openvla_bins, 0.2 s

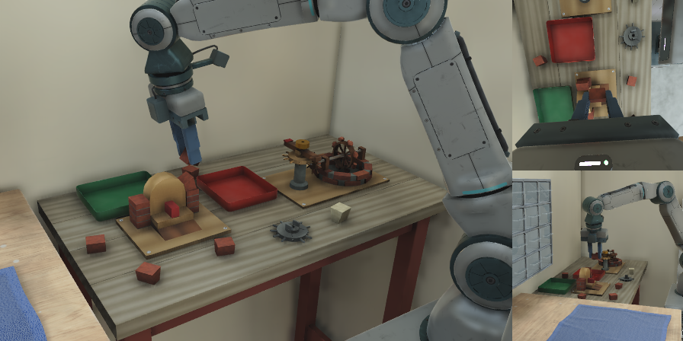R -115 -31 887, 13 84 52, 57 37 -74, 29. Camera 497, 4 -91 -42

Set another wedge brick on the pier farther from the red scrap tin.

93 135 122 144 138 109 44
